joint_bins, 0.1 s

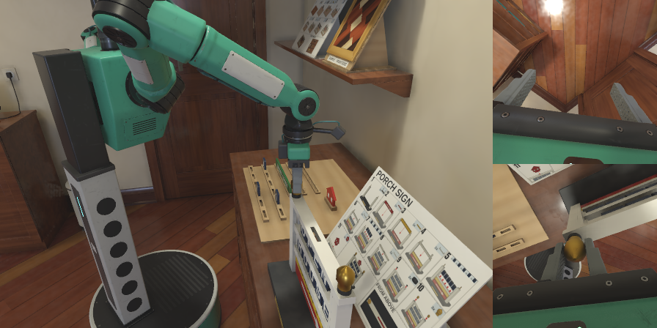R joints 41 136 -76 116 -66 57 23, 175 -681 298, 0 0 -100, -73 -69 0, 29. L joints 128 69 -111 115 108 -98 44, 477 376 434, 0 0 -100, 0 100 0, 110. Torso joints 672. Base. Camera -369 -1130 705, 58 68 -44, 74 -67 -5

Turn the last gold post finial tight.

119 130 129 128 134 122 165 53 128 128 128 128 128 128 128 255 128 128 128 128
